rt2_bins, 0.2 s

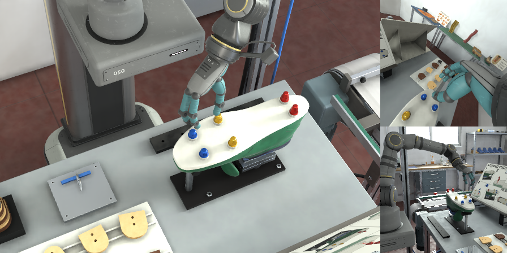R 514 0 292, 26 0 -97, 15 -99 4, 36, tips 12 15 104, 20 64 105, 6 64 105. Base. Camera 1105 -370 1223, -51 29 -81, 44 90 5

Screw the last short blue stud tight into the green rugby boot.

0 123 128 142 128 103 128 140 128 128 128 128 128 128 128 128 128 128 128 128
